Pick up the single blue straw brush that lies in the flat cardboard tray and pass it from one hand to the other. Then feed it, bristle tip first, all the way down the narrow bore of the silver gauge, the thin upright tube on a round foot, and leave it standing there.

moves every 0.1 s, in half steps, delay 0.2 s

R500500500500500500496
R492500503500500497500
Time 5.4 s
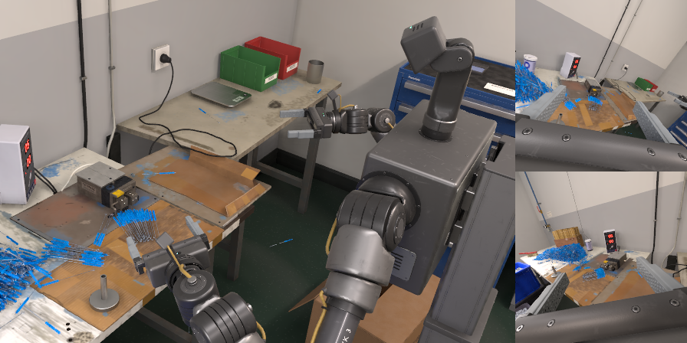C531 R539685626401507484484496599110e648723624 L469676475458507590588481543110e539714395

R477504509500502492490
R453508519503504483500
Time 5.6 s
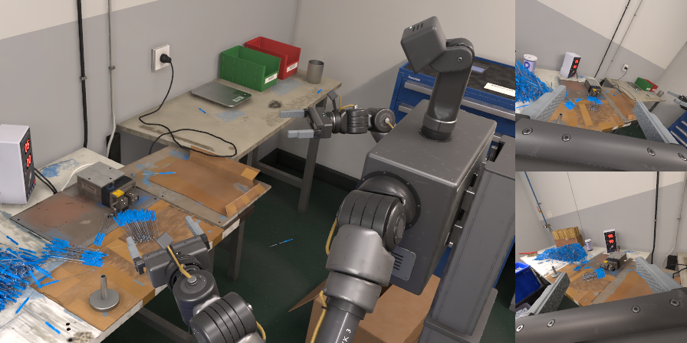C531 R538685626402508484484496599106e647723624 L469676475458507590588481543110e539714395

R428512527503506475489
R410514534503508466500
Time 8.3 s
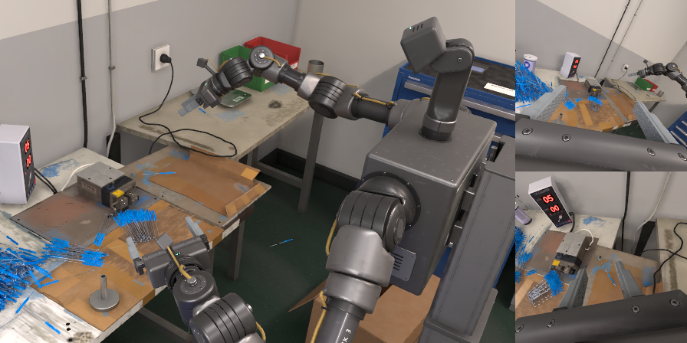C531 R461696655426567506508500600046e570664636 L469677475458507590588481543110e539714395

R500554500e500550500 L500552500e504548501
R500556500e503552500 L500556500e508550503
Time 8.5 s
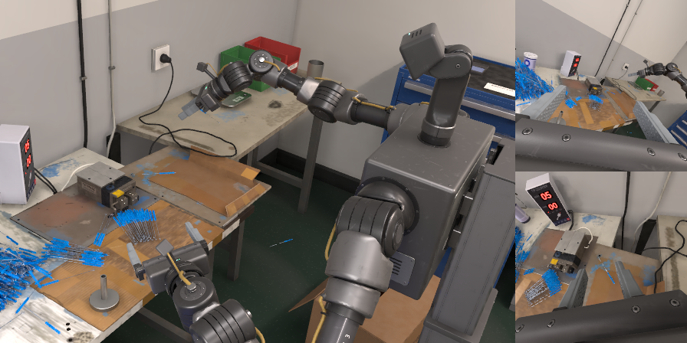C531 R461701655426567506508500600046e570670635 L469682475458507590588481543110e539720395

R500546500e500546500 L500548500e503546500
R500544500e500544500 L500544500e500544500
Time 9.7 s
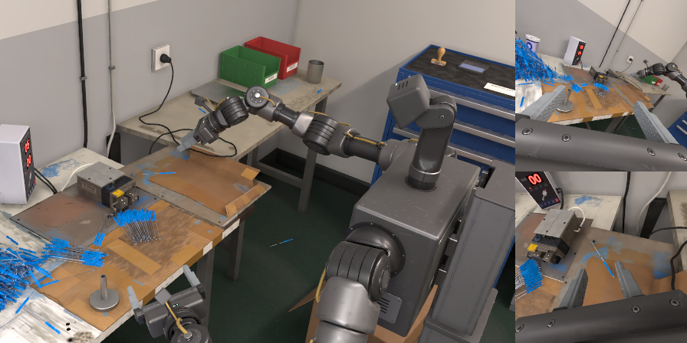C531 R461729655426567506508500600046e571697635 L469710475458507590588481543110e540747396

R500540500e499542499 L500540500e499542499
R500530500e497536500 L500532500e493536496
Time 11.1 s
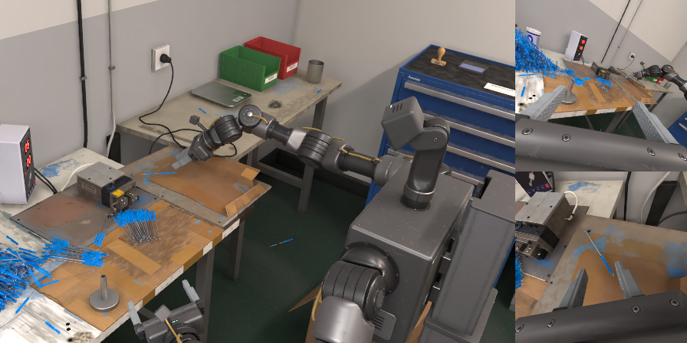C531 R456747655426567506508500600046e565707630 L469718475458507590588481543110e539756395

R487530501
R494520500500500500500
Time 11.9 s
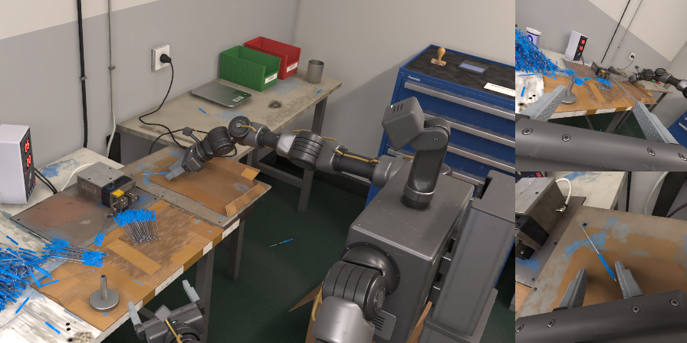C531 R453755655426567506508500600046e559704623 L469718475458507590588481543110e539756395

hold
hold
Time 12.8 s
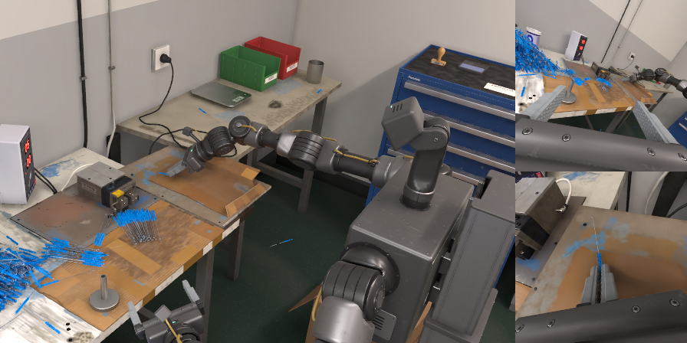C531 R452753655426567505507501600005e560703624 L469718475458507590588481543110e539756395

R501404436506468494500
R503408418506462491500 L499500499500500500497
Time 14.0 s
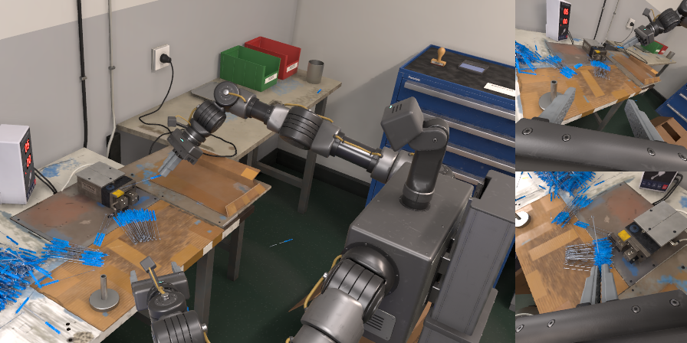C531 R453723599445576467440491579005e548676603 L462722502476535591595491529071e506735399

R507494408510462499500e493484468 L476514589469522503500e404438594
R504496436514462506500e500486492 L478512596469524503491e408424601
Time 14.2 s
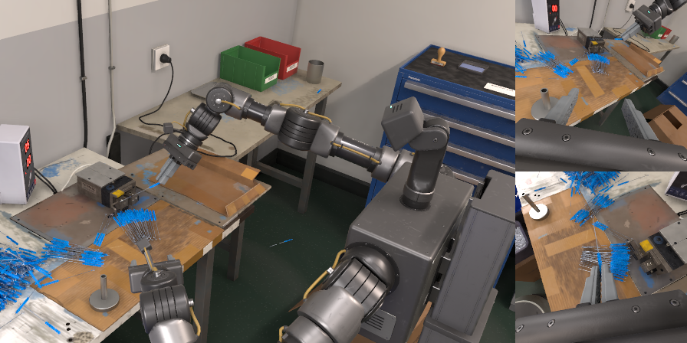C531 R454722586452579462428490569005e546673596 L460724510482544588597494523061e496729407

R504500467523452517500e507490513 L478512596467524504500e420414601
R501498487530438530500e513488530 L478512596469526506493e428412609
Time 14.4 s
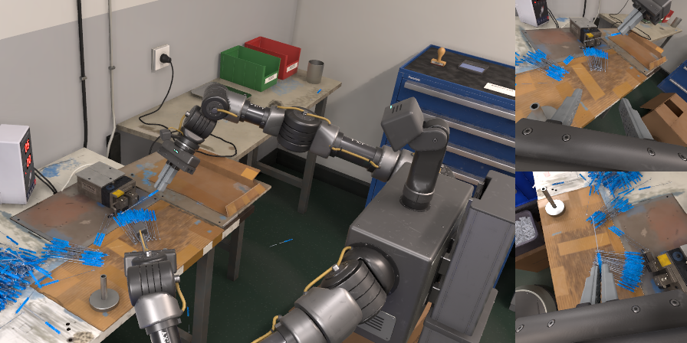C531 R454722578456580459420486558005e546672595 L457725520489553584599497515052e487722416

R500500500537428537500e516486538 L478510588470524507500e442414606
R500500503538426538500 L481508576473520507497e457418601
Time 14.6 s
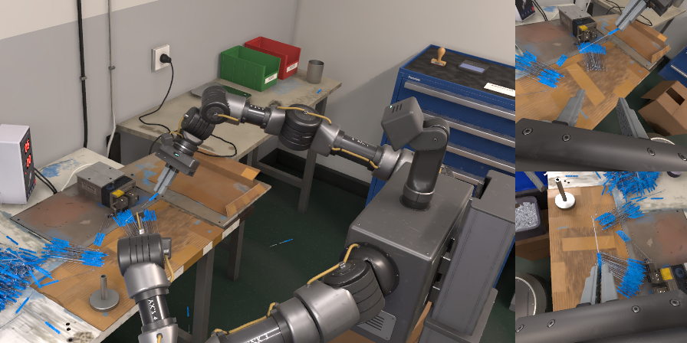C531 R454722577457580459412473539005e547671597 L455727529495562579600500506045e479713427

R500498500534436534500e517476528 L486506559480516506500e472434579
R501498499527450527500 L490504541486510503500e483452557
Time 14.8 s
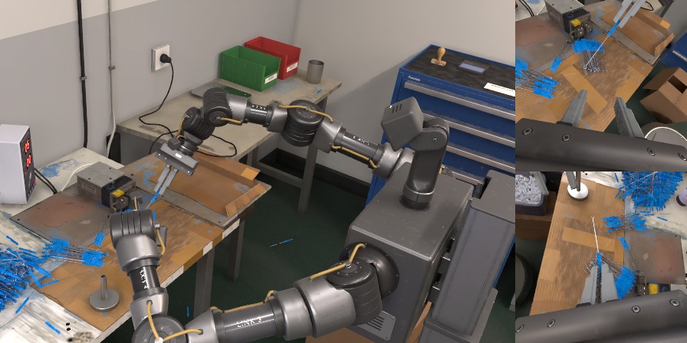C531 R454722577457580458410458511005e548669600 L453728537499569573600502499042e475705437

R503500500517470517500e511480514 L493502521492506503500
R500500500507488507500
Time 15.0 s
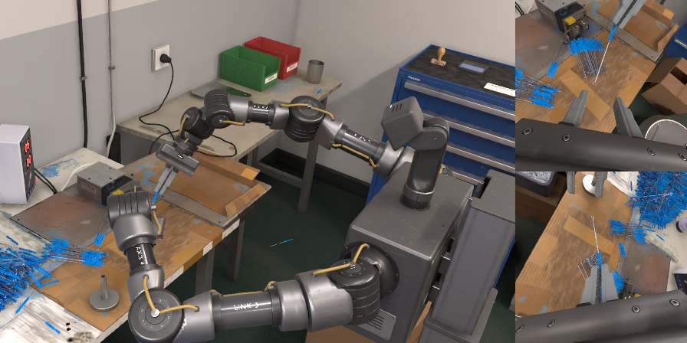C531 R454722577457580459414449489005e550666603 L451728542502573569600503494042e473700443

R500500500
hold
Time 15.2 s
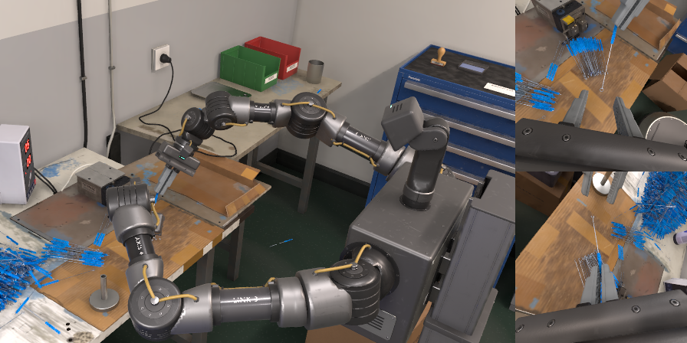C531 R454722577457580459417447483005e551665603 L451728543502574567600504493042e472699445

hold
L501508507501500499489
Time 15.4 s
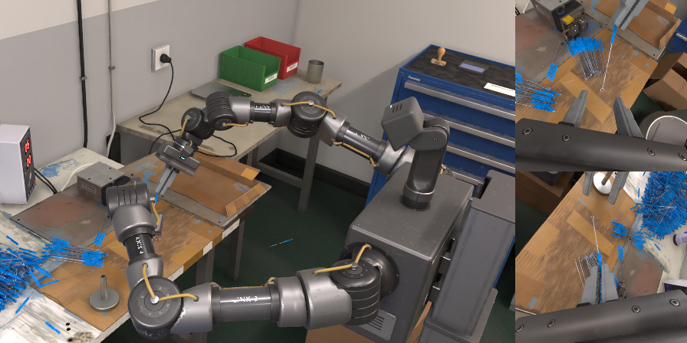C531 R454722577457580459417447483005e551665603 L451728543502574568600504493042e472699445

L503518514500500497477e499500507
L504528524e499498510
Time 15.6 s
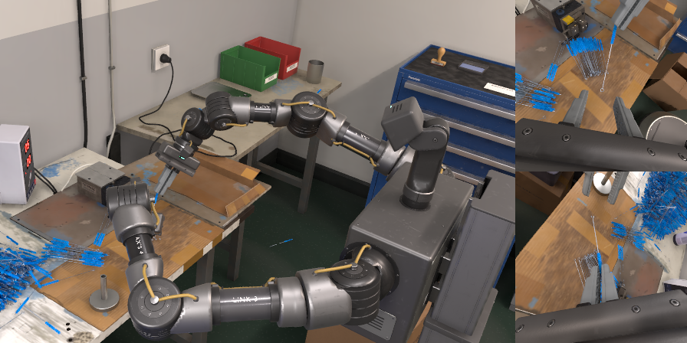C531 R454722577457580459417447483005e551665603 L451729543502573568600504493036e472699445

L503532531500500497496e499496513
L503532528500500497500
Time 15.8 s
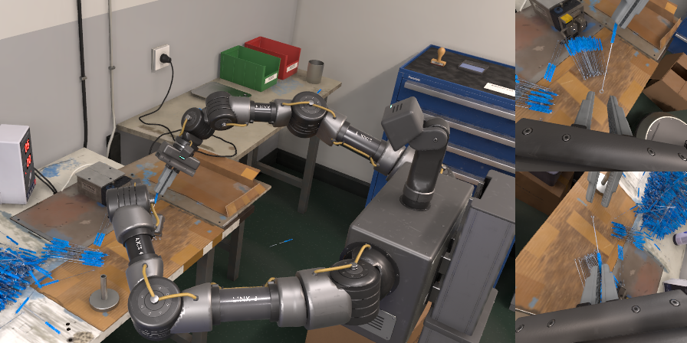C531 R454722577457580459417447483005e551665603 L451731545503574568600502493019e472699446

L501522521500500497500
L503512511
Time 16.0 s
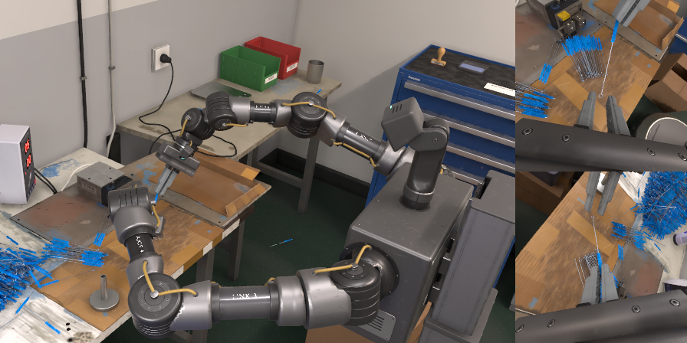C531 R454722577457580459417447483005e551665603 L452735549504574567600501493018e472699448

L501504504
hold
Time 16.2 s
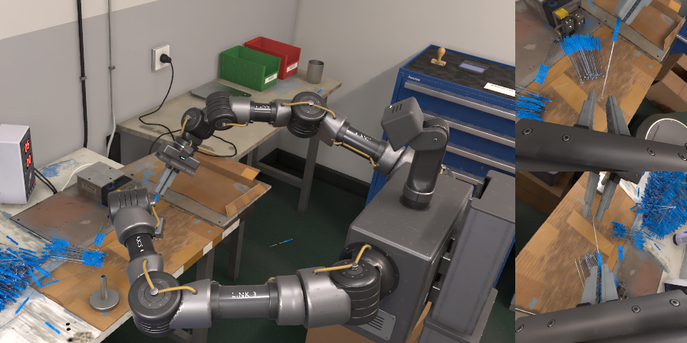C531 R454722577457580459417447483005e551665603 L452736550505574567600500493018e472700449

L500500500500500500482
hold
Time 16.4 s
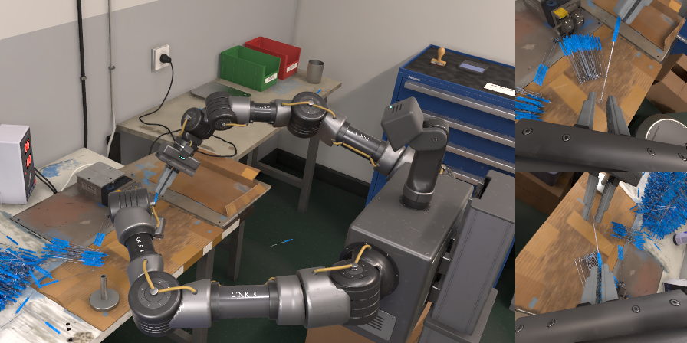C531 R454722577457580459417447483005e551665603 L452736550504574567600501493018e472700449

hold
hold
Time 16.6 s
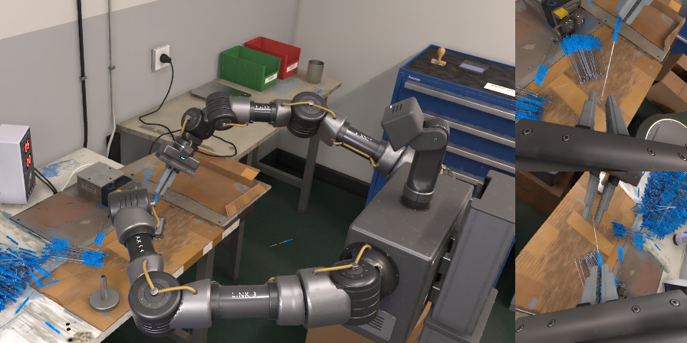C531 R454722577457580459417447483005e551665603 L452737550505574567600500493006e472700449

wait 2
R500500500500500500526
hold
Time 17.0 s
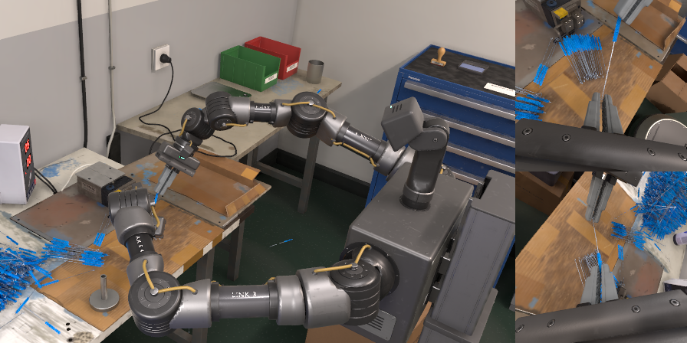C531 R454722577457580459417447483005e551665603 L452737550504574567600500493006e472700449

hold
hold
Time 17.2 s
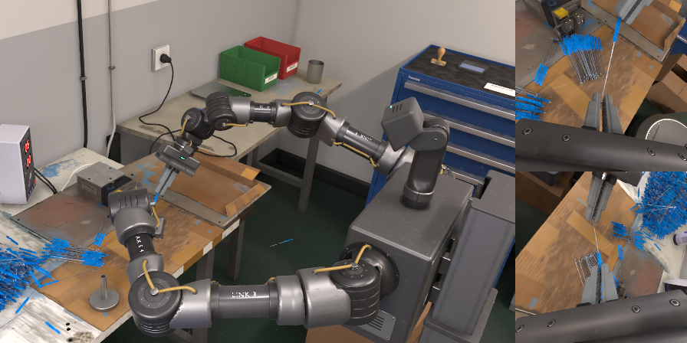C531 R454722577457580459417447483019e550665603 L452737550505574567600500493006e472700449

hold
hold
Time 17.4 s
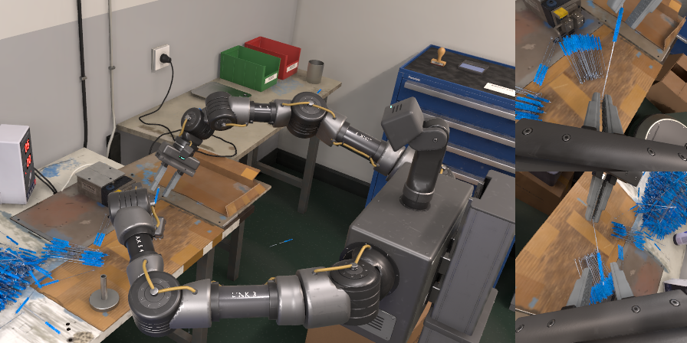C531 R454722577457580459417447483031e550666603 L452737550505574567600500493006e472700449

R506488506500500500508
R516472515
R527460510500498500507
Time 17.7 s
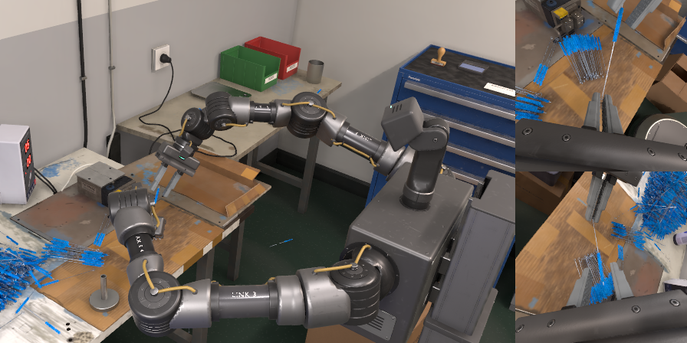C531 R454722577457580459417447483037e551665603 L452737550505574567600500493006e472700449

R537464486
R537480449497498500500 L497494494503500500500
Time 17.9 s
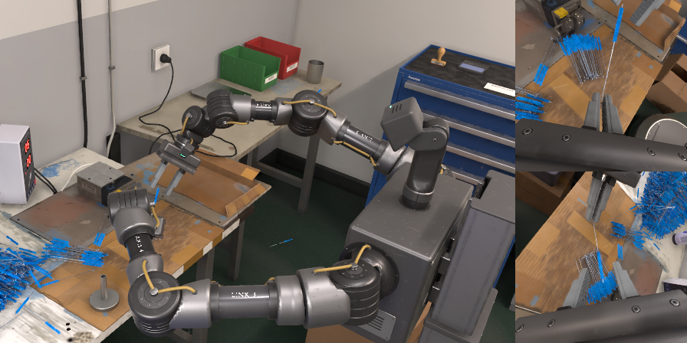C531 R455720578457580459417447483039e552664605 L452737550505574567600500493006e472700449

R532504414496498499500 L493486484506500500500
R528522392 L484472468511496497500
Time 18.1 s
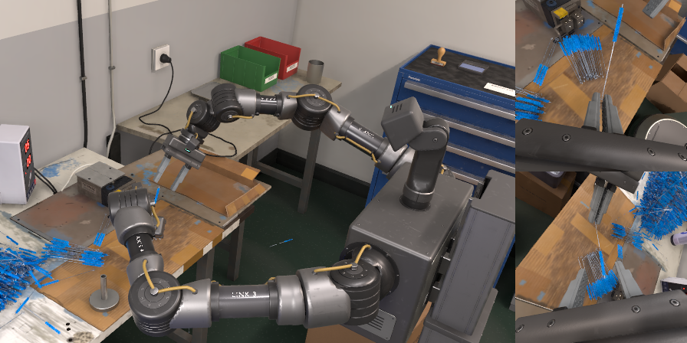C531 R460715576457580458417447483046e556660609 L452737550505574567600500493006e472700449

R528528384497496497500 L477456449517492491500
R528528384497496497500 L470444434521486484500
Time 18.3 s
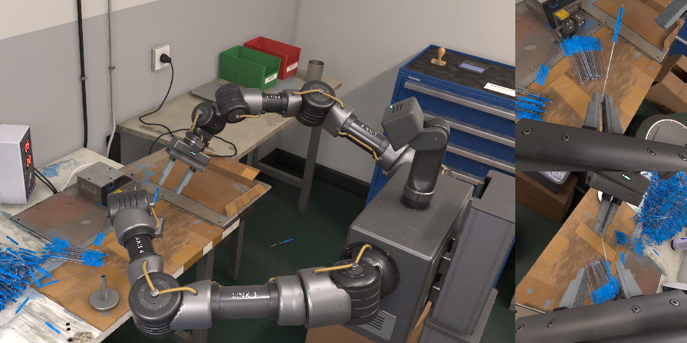C531 R463717567458580457417447483046e555660609 L451735548504572569600501493006e472700445

R529528383496496499500 L467436428524482479500
R528528384496498499500 L466434427525480474500
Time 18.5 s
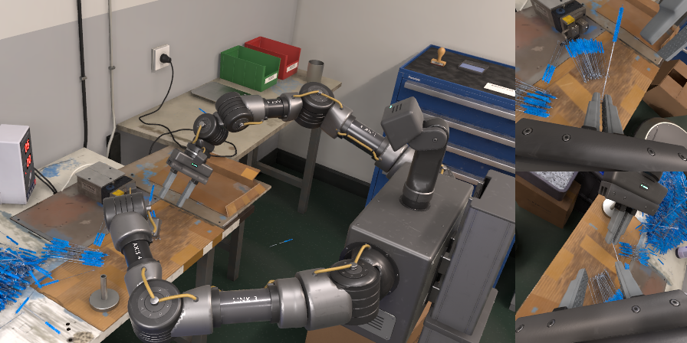C531 R466719556459580456417448482046e554661607 L448730543504567574600497497006e474700438

R529528385496498499500 L464434425524480473500
R526524397497496497500 L464432425524482473500
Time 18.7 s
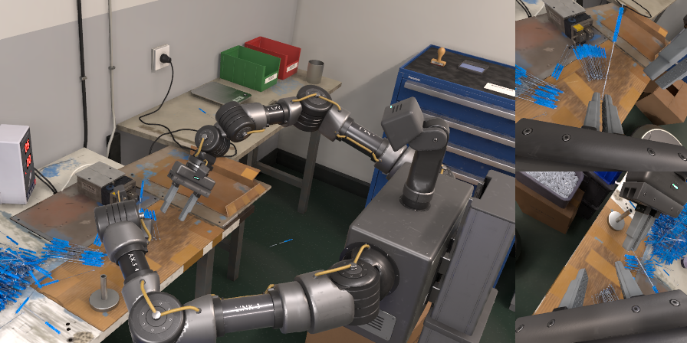C531 R468722547460580455417448482046e553662606 L446725537504562578600492501006e475700434

R521520419 L464432425525482472500
R513512448 L464434428524484470500
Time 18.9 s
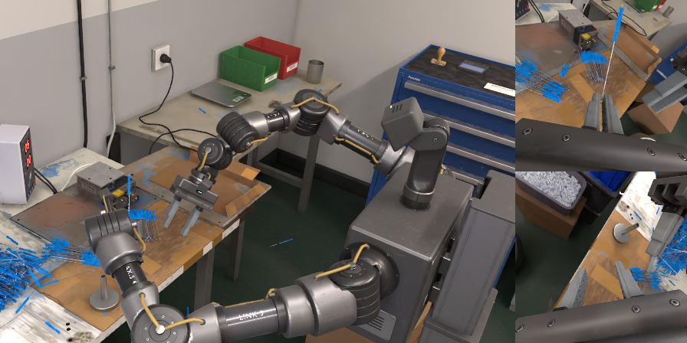C531 R471725532461579453416448482046e550665600 L441717528504554584598480508006e478700424

R507504476 L467438431524484470500
L471446441520484469500
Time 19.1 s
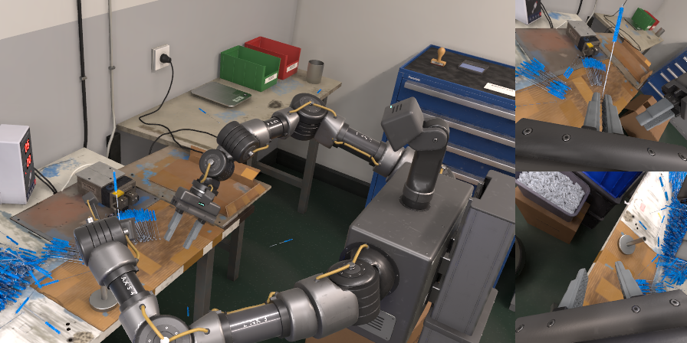C531 R473727525462580453416449482046e548665597 L438710520503545589594469512006e480700418

L479460456514484466500
L489476477507482450500
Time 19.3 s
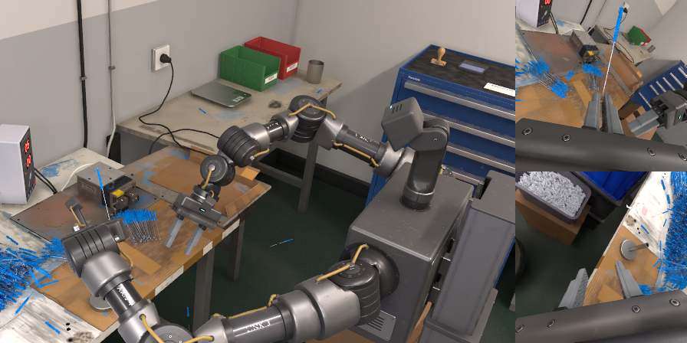C531 R474727523462580453416449482046e548665596 L435704513503538592590459514006e482699415

L496492490501474425500
L499498499498468405500
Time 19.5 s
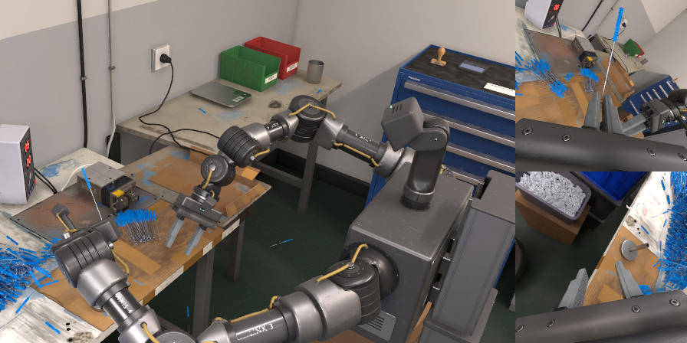C531 R474727523462579453416449482046e548665596 L433701509502534594583447517006e482699414

L500500500495464400500
L501500501497464398500
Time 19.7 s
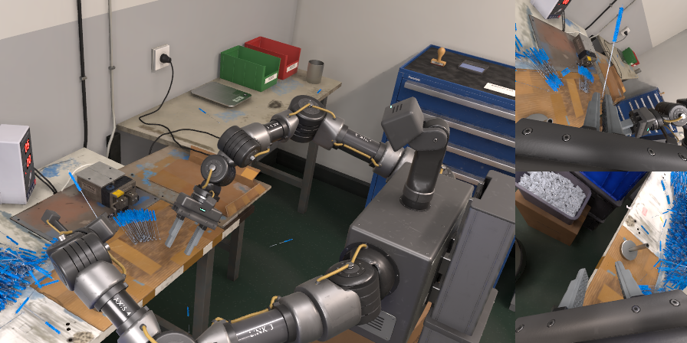C531 R474727523462579453416449482046e548665596 L432700508503533594563426524006e482700415

L501500501497464398500e499506504
L501500501497464398500
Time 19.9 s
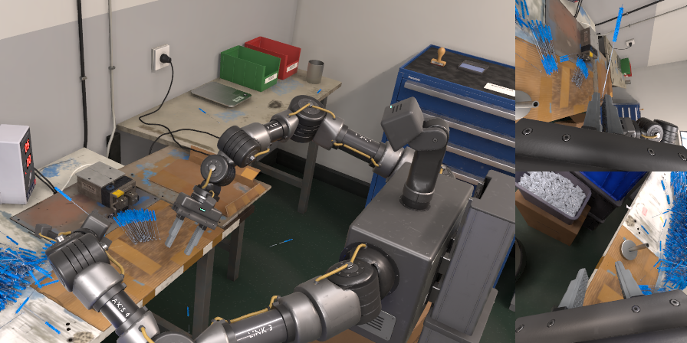C531 R474727523462579453416449482046e548665596 L432700508502533594530410531006e482702416

R500500500 L500498500497464398500e499496499
L501500501497464398500
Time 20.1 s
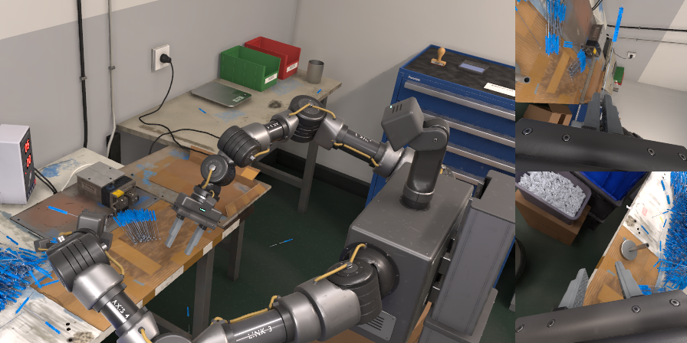C531 R474727523462579453416449482046e548665596 L432700509502533594493406533006e481702416

L500498500497464398500e500498500
L500500500497464395500e500498500
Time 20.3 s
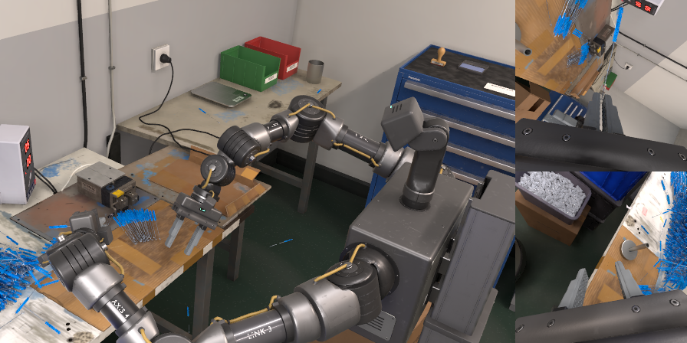C531 R474727523462579453416449482046e548665596 L432700509502533594457415531006e481702416

L500500500497464395500e501496499
L501500501497468407500e501496499
